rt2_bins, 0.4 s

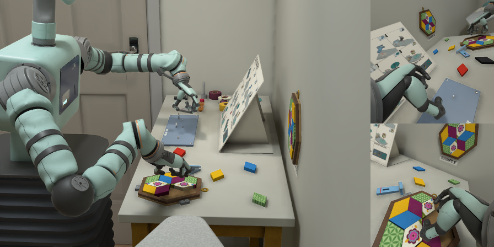R 397 -66 48, -9 47 -88, 100 0 -10, 28, tips 12 11 91, 13 67 92, 6 36 62. L 394 360 94, -20 -37 -91, -87 49 0, 31, tips 13 -9 91, 13 -69 91, 5 -37 62. Base. Camera 562 -1456 705, -9 94 -34, 100 8 -2

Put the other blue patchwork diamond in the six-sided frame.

0 183 168 132 128 122 118 165 128 128 128 128 128 128 128 128 128 128 128 128 128 128 128 157 128 128 128 128 128 128 128 128 128 128 128 128
